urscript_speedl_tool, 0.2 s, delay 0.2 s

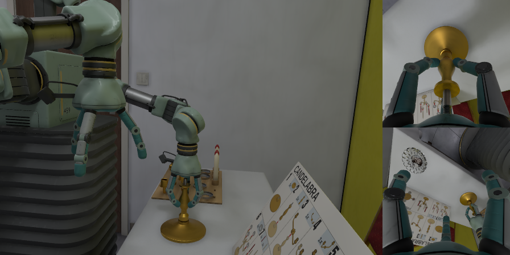R -169 156 536, 0 100 0, 10 0 99, 142, tips 0 -82 147, 71 41 147, -71 41 147. L -4 367 808, -1 100 0, 7 0 100, 28, tips 0 23 146, 19 -12 146, -18 -10 146. Base. Camera 464, 1 17 99, 100 -4 0

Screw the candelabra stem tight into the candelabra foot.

speedl(in_tool([0.000, 0.000, 0.000, 0.00, 0.00, 0.00]), a=5) # right
rq_move(0) # right
set_thumb([0.000, 0.000, 0.000]) # right
set_index([0.000, 0.000, 0.000]) # right
set_middle([0.000, 0.000, 0.000]) # right
speedl(in_tool([-0.003, 0.000, 0.001, -0.01, 0.00, 2.07]), a=5) # left
rq_move(231) # left
set_thumb([0.000, -0.008, -0.002]) # left
set_index([-0.007, 0.003, -0.001]) # left
set_middle([0.006, 0.005, -0.003]) # left
set_base([0.000, 0.000, 0.00])
